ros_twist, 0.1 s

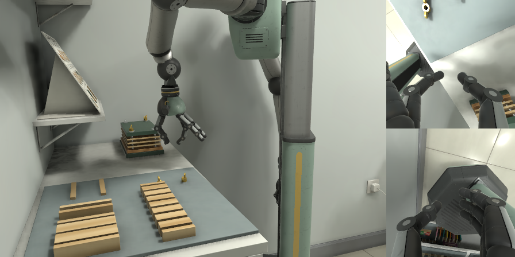R -98 -228 511, 1 0 -100, -71 71 -1, 31, tips 0 -25 145, 23 23 146, 0 24 147, -23 23 146. L 309 293 968, -1 -1 -100, 100 -3 -1, 24, tips 0 22 145, 23 -103 129, 0 -20 147, -23 -102 129. Base. Camera 32 1357 1236, 19 -96 -21, -98 -19 -3

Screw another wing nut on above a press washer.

right_twist: {linear: {x: 0.000, y: 0.000, z: 0.000}, angular: {x: 0.00, y: 0.00, z: 0.00}}
right_gripper: {position: 0.030}
right_thumb: {thumb_x: 0.000, thumb_y: 0.000, thumb_z: 0.000}
right_index: {index_x: 0.000, index_y: 0.000, index_z: 0.000}
right_middle: {middle_x: 0.000, middle_y: 0.000, middle_z: 0.000}
right_ring: {ring_x: 0.000, ring_y: 0.000, ring_z: 0.000}
left_twist: {linear: {x: -0.137, y: 0.256, z: -0.066}, angular: {x: 0.01, y: -0.03, z: 0.14}}
left_gripper: {position: 0.024}
left_thumb: {thumb_x: 0.000, thumb_y: 0.000, thumb_z: 0.000}
left_index: {index_x: 0.000, index_y: 0.000, index_z: 0.000}
left_middle: {middle_x: 0.000, middle_y: 0.000, middle_z: 0.000}
left_ring: {ring_x: 0.000, ring_y: 0.000, ring_z: 0.000}
cmd_vel: {linear: {x: 0.000, y: 0.000}, angular: {z: 0.00}}
